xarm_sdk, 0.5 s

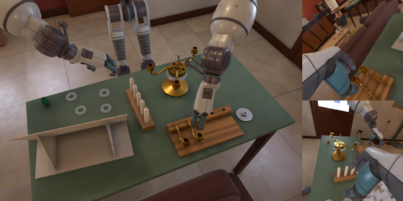R 535 -264 262, -28 17 -94, 49 87 1, 64, tips 22 16 153, 33 100 155, 9 100 154. L 842 50 173, -3 -1 -100, -87 49 2, 45, tips 21 -26 153, 34 -90 154, 9 -91 154. Base. Camera 1267 -291 941, -58 20 -79, 32 95 0
right.set_servo_cartesian([534.8, -264.2, 261.6, 179.4, -19.3, 150.6])
right.set_gripper_position(454)
right.move_thumb(21.7, 15.8, 153.5)
right.move_index(33.4, 99.7, 154.9)
right.move_middle(8.9, 99.9, 154.4)
left.set_servo_cartesian([841.9, 50.2, 172.6, 178.9, -1.2, -119.0])
left.set_gripper_position(318)
left.move_thumb(21.2, -25.7, 153.0)
left.move_index(33.6, -90.4, 154.3)
left.move_middle(9.3, -90.8, 154.0)
base.move(0.0, 0.0, 0.0)

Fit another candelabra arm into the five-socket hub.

right.set_servo_cartesian([534.9, -263.6, 261.4, 179.4, -19.4, 150.6])
right.set_gripper_position(453)
right.move_thumb(21.8, 15.9, 153.5)
right.move_index(33.4, 99.6, 154.9)
left.set_servo_cartesian([880.8, 60.2, 137.1, 178.9, -0.1, -103.8])
left.set_gripper_position(317)
left.move_thumb(21.3, -25.8, 153.0)
left.move_index(34.1, -90.5, 154.1)
